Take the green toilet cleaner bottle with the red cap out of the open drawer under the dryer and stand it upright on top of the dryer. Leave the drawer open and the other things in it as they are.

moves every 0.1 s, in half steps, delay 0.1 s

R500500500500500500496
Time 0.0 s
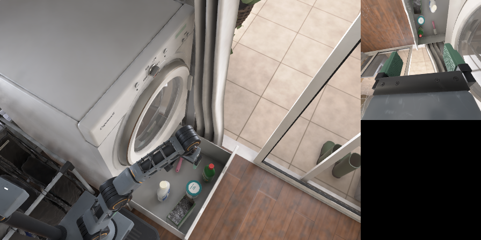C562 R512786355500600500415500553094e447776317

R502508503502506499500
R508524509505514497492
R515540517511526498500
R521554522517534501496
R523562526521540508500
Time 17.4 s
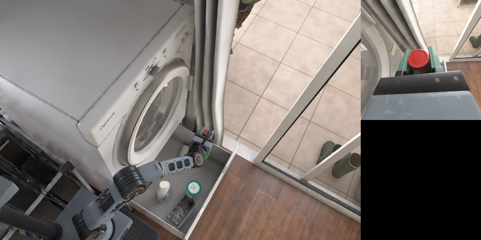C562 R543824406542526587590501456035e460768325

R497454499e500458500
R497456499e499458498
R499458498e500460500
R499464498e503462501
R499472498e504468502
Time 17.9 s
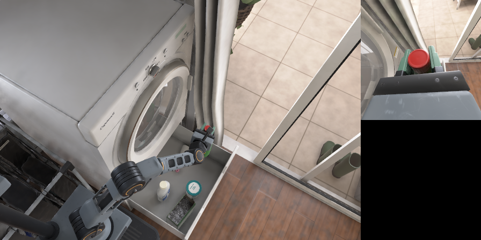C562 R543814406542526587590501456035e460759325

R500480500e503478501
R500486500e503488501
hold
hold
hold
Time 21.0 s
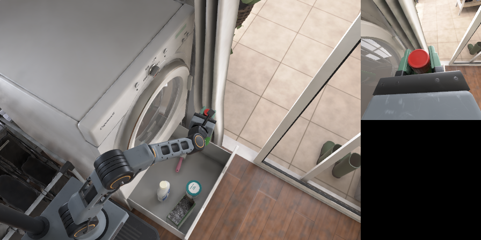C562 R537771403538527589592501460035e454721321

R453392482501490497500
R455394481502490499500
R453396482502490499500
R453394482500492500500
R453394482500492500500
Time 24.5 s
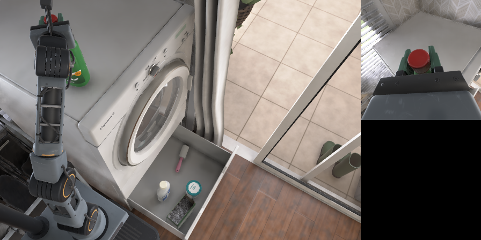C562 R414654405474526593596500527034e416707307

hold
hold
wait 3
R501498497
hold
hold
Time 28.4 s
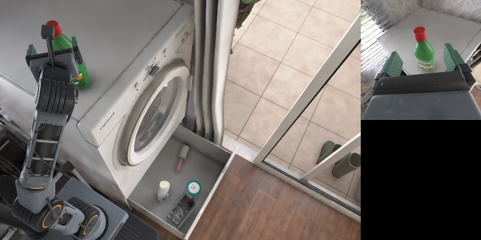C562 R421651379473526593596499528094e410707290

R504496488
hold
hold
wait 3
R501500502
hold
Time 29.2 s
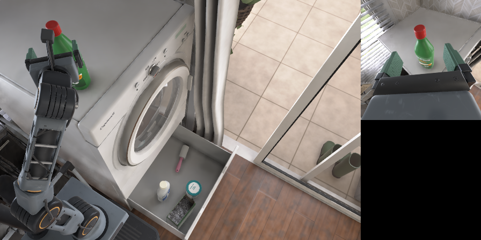C562 R422650376473526593596499528094e409707290

hold
hold
hold
hold
hold
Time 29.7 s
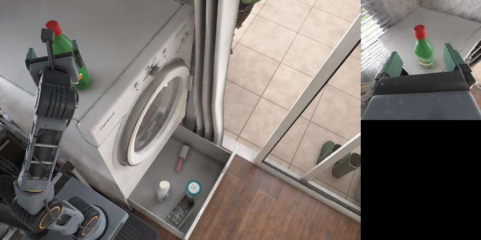C562 R422650376473526593596499528094e409707290

hold
hold
hold
hold
hold
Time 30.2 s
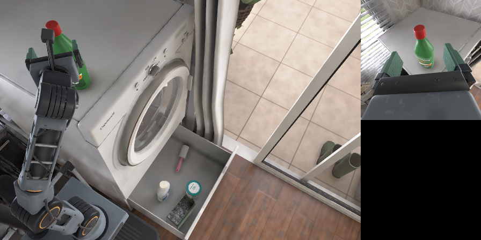C562 R422650376473526593596500528094e409707290

done
